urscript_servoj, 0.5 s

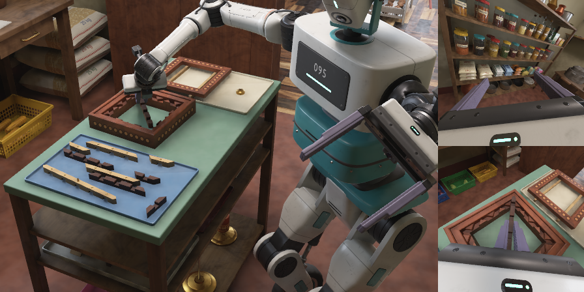R joints 80 73 -98 98 -128 99 129, 395 -590 66, -11 -65 -76, -98 17 0, 13. L joints 15 64 46 138 66 -93 -124, 424 425 440, 95 8 -29, 20 -88 44, 128. Torso joints 307. Base. Camera 885 931 967, -38 -73 -57, -89 45 1
servoj([1.4025, 1.2722, -1.7125, 1.7109, -2.2318, 1.7226, 2.2437]) # right
rq_move(229) # right
servoj([0.2594, 1.1102, 0.8078, 2.4161, 1.1583, -1.6208, -2.1708]) # left
rq_move(0) # left
set_torso([0.307])
set_base([0.000, 0.000, 0.0000])

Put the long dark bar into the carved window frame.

servoj([1.3784, 1.2511, -1.7260, 1.7003, -2.2588, 1.7186, 2.2750]) # right
rq_move(255) # right
servoj([0.2600, 1.1123, 0.8060, 2.4167, 1.1582, -1.6202, -2.1685]) # left
set_base([0.000, 0.000, -0.0004])
